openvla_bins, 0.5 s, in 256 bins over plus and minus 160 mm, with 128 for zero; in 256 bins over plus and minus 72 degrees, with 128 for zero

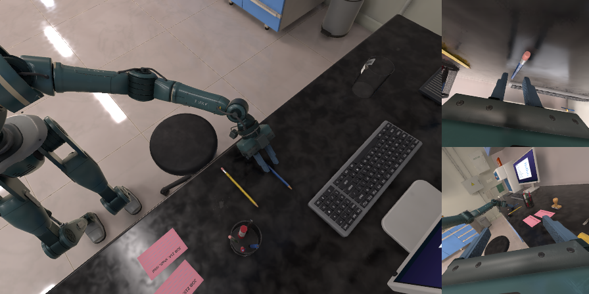R -501 271 486, 94 -25 25, 31 92 -26, 110. L 160 56 807, 53 80 28, 75 -59 28, 32. Camera 776, -3 -45 -89

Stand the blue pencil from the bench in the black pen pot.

128 128 128 128 128 128 255 128 133 136 128 128 128 74
